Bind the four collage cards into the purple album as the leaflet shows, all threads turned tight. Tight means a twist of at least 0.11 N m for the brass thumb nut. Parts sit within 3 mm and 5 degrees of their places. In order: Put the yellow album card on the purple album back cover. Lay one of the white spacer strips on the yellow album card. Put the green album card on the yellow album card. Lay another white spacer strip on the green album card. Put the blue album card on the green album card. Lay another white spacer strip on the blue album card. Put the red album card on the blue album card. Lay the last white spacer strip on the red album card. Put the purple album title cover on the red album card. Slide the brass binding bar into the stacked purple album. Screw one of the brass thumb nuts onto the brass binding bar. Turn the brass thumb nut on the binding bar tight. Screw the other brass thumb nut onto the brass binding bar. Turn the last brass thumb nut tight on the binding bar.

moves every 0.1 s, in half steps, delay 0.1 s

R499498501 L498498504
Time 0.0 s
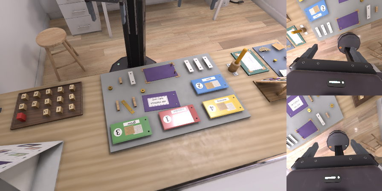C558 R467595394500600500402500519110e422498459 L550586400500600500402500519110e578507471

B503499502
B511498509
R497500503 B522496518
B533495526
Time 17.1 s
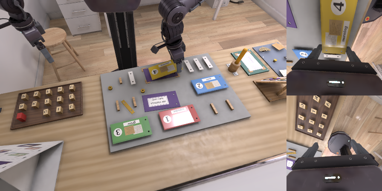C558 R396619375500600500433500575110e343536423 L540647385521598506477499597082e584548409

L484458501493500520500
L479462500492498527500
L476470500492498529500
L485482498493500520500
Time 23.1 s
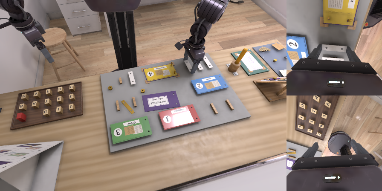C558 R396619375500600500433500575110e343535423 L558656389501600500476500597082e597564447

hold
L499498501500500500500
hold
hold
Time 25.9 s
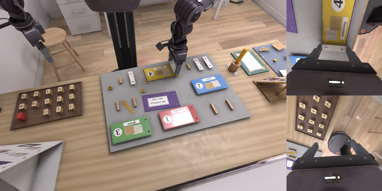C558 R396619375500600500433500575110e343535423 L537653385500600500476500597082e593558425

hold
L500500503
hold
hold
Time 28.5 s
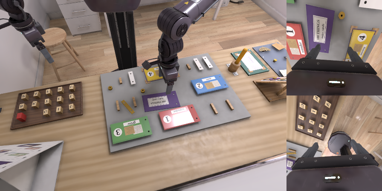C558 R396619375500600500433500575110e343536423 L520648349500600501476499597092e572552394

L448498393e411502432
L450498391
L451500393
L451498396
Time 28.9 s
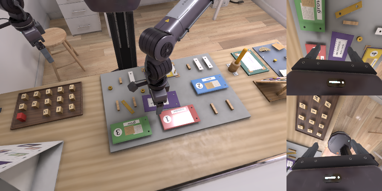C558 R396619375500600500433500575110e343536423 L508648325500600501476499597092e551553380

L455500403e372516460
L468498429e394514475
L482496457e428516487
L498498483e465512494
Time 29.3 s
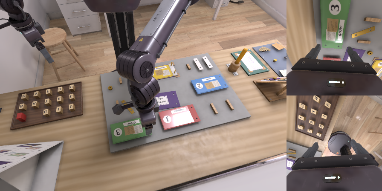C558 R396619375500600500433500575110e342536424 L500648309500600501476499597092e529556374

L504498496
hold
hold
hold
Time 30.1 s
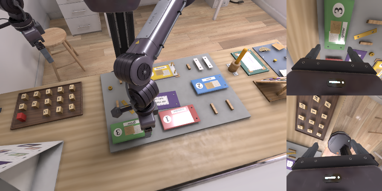C558 R396619375500600500433500575110e342536424 L500648308500600500476500597092e528556374

hold
hold
L501506504
L503514506
L503526506
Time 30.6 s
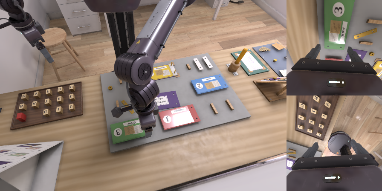C558 R396619375500600500433500575110e342536424 L500648308500600500476500597092e528556374

L501534504
L501530504
L503518503500500500486
hold
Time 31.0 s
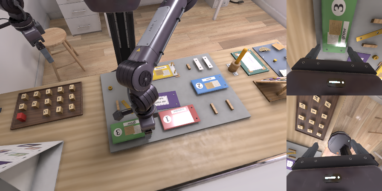C558 R396619375500600500433500575110e342536424 L501655308500600500476500597092e527561374

L501500504
hold
hold
hold
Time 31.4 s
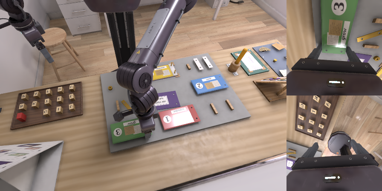C558 R396619375500600500433500575110e342536424 L500656308500600500476500597082e527561374

L503498503499500501495
hold
L501498504500500500500
hold
hold
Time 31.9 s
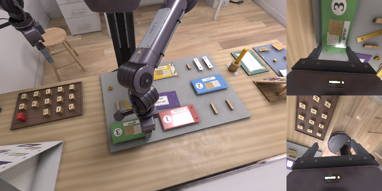C558 R396619375500600500433500575110e342536424 L501656308500600500476500597082e528561374

L503486503
L504472507
L509460519
L518458538
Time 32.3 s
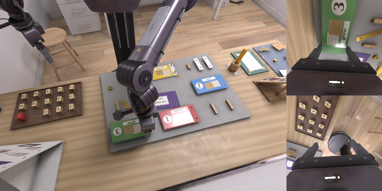C558 R396619375500600500433500575110e342536424 L501652309500600500476500597082e531557374

L532470568
L544482596e606470533
L549488607
L549490610
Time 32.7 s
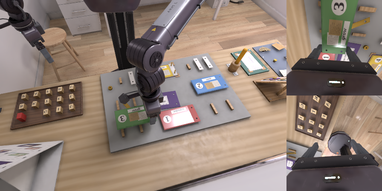C558 R396619375500600500433500575110e342536424 L507646322500600499476501597082e548552379

L547490608
L547490608
L547492608e573494563
L547492608e572494570
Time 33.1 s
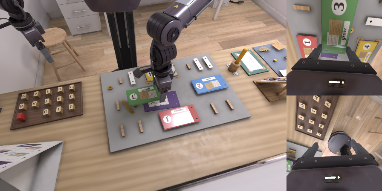C558 R396619375500600500433500575110e342536424 L518644348500600499476501597082e573549396

L547490608e564500574
L549490607
L547490606
L545490600
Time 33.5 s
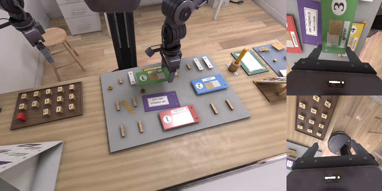C558 R396619375500600500433500575110e343536423 L529642371500600499476500597082e588551415

L532494574
L518496543
L506498519
L501500504
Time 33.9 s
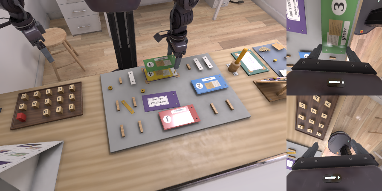C558 R397619376500600500433500575110e343536423 L535641385500600500476500597082e593555426

hold
hold
hold
hold
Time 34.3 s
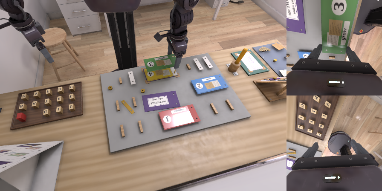C558 R396619375500600500433500575110e343536423 L535641385500600500476500597082e593555425

hold
hold
hold
L499506501
L499514501
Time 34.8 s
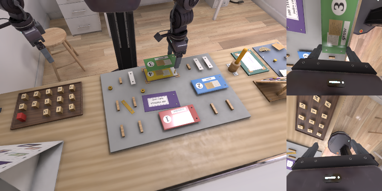C558 R396619375500600500433500575110e343536423 L535641385500600500476500597082e593555425

L501530501
L501542501
L501540501
L499528501
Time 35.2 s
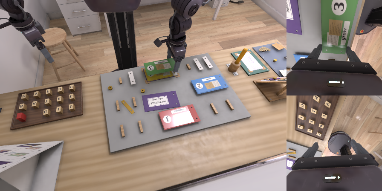C558 R396619375500600500433500575110e343536423 L535648385500600500476500597082e592556424

L499520501e496498490
L500516503
L499512501
L500508503
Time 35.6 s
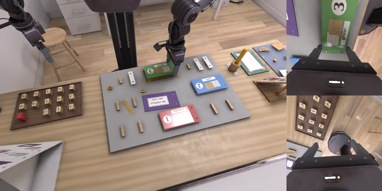C558 R396619375500600500433500575110e343536423 L535653385500600500476500597082e592557422

hold
L500500500
hold
hold
L500504503
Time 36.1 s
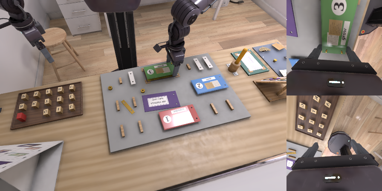C558 R396619375500600500433500575110e343536423 L535654384500600500476500597082e592557422

L500508503
L500510503
L500508503500500500511
L501504501
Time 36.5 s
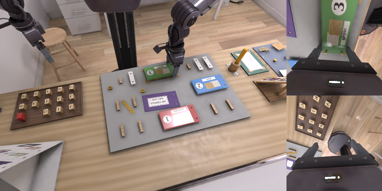C558 R396619375500600500433500575110e343536423 L535656385500600500476500597082e591558421

hold
hold
hold
L499500501
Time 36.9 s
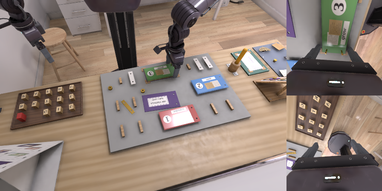C558 R396619375500600500433500575110e343536423 L535656384500600500476500597093e591558421

hold
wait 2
L500486503
L503472503
L515460505
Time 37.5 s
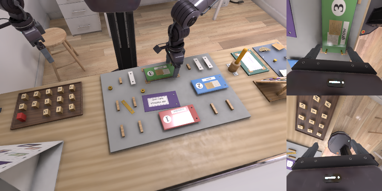C558 R396619375500600500433500575110e343536423 L535655384500600500476500597093e591558421

L533458510
L573472518
L609490525
L623498529
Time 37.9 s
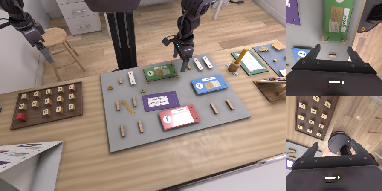C558 R396619375500600501433500575110e343536423 L546648387500600500476500597093e595559434

L619500530
L591500523e498512569
L553500514e498496537
L522498504
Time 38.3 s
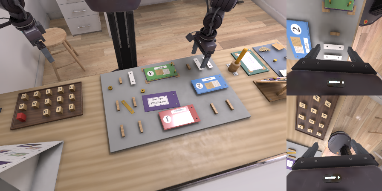C558 R397619376500600500433500575110e343535423 L570648392499600500476500597093e596566459

L506498500
hold
hold
hold
hold
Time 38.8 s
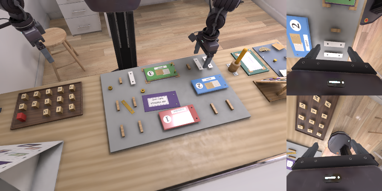C558 R397619375500600500433500575110e343535423 L571648392500600500476500597093e596566459

hold
L496498501
hold
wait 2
L499506501
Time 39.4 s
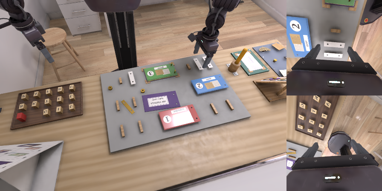C558 R396619375500600500433500575110e343535423 L570648392500600500476500597093e596566459

L499514501
L500524503
L500534503
L500528500
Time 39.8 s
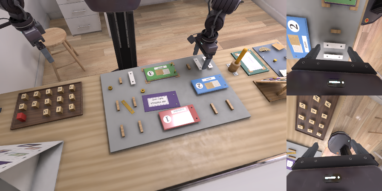C558 R396619375500600500433500575110e343535423 L570651392500600500476500597093e596565458

L500516500500500500485
L499508501
hold
hold
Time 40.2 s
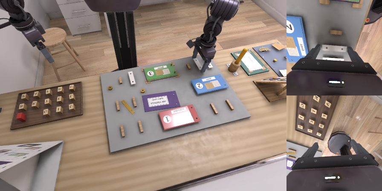C558 R397619375500600500433500575110e343535423 L570656392500600501476499597093e596565456

hold
hold
L500498503
L500498503499500499495
hold
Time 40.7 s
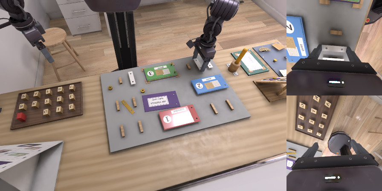C558 R397619375500600500433500575110e343535423 L570656392500600500476500597082e596565457

hold
L499486501
L496472501
L480460499
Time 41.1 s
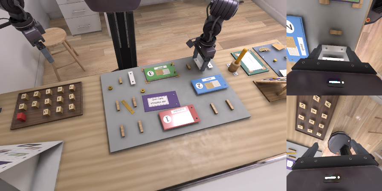C558 R397619375500600500433500575110e343535423 L570654392500600500476500597082e596565458

L459456494
L427464485501502501500
L399476478
L388482478
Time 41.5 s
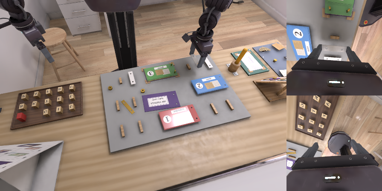C558 R397619376500600500433500575110e343535423 L558646390500600500476500597082e597563446

L390482481
L420486486
L454492494
L480496499499500501500
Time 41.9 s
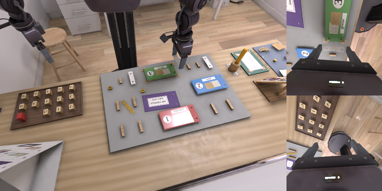C558 R396619375500600501433499575110e343535423 L539643385500600500477500597082e595560430

hold
hold
hold
hold
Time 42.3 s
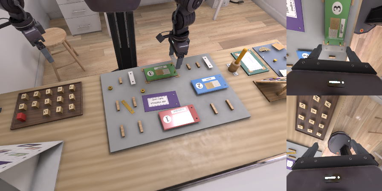C558 R396619376500600500433500575110e343536423 L537642385500600500477500597082e594560428

hold
L499504501
L499512501
L500526503
L500534503
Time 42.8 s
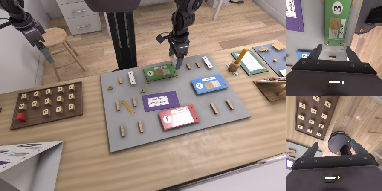C558 R396619375500600500433500575110e343535423 L537645385500600500477500597082e594561427

L500532503
L500524500
L500518500
L500516503
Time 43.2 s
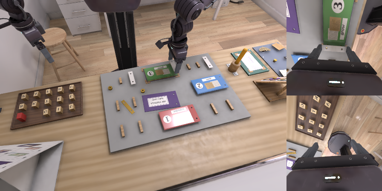C558 R396619375500600500433500575110e343535423 L537651385500600500477500597082e593562426

L500514503
L500510500
hold
hold
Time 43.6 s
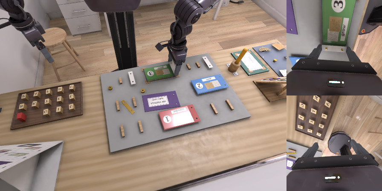C558 R396619376500600500433500575110e343535423 L537653385500600500477500597082e593563426

L500504503
hold
hold
L500500503
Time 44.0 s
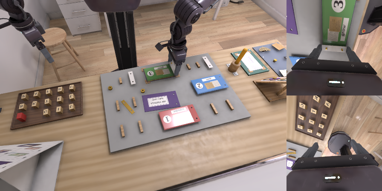C558 R396619375500600500433500575110e343535423 L537653385500600499477501597082e593563426

L500498503
L500496503
L500494503
L500494503
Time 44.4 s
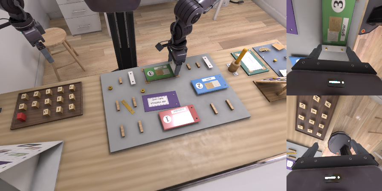C558 R396619375500600500433500575110e343535423 L537653385500600500477500597082e593563426

hold
L501502501
L500504500
L500506500
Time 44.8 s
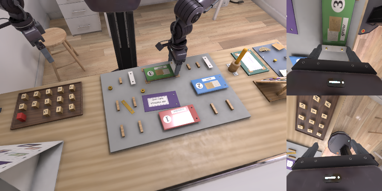C558 R396619375500600500433500575110e343535423 L537653385500600500477500597082e593563426

L500506503
hold
hold
hold
L500506500
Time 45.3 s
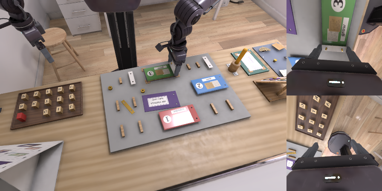C558 R396619375500600500433500575110e343535423 L537654385500600500477500597082e593563426

L500512500500500500510
L500510503
hold
hold
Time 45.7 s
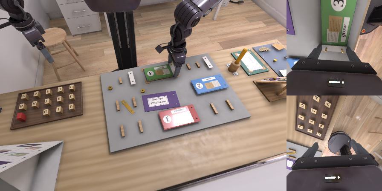C558 R396619375500600500433500575110e343535423 L537656385500600500477500597092e593564426

hold
hold
L500486500
L503472500
L513462496
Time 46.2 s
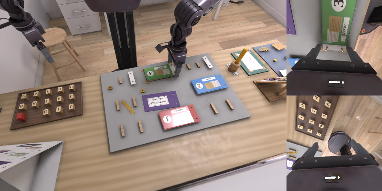C558 R396619375500600500433500575110e343535423 L537653385500600500477500597092e593563427

L532460490
L563472478
L592490465
L607498460
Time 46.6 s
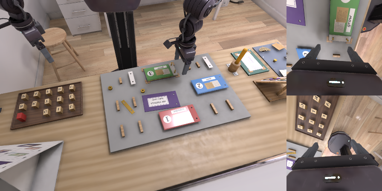C558 R396619376500600500433500575110e343535423 L550647380500600500477500597092e595562434

L608500458
L610500457
L608498458
L607498460e499494490
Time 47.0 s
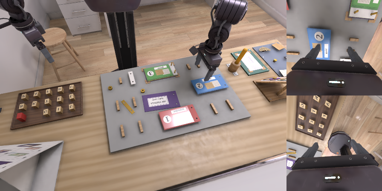C558 R396619375500600500433500575110e343535423 L574648370499600500477499597092e596562438

L598498462e498492480
L574498471e497496479
L542498484e495500483
L516498494e496500490
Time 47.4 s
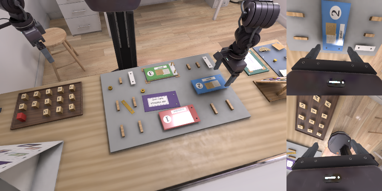C558 R397619375500600501433499575110e343535423 L590648364499600500477500597092e596562435

Le497498494
L499498501499498499500
hold
hold
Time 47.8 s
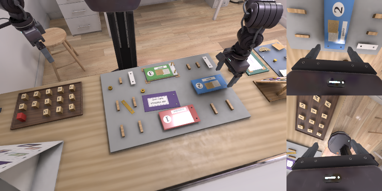C558 R397619375500600500433500575110e343535423 L591648363500600500476500597092e595561434

L497504503
L497512503
L498524504
L498534504
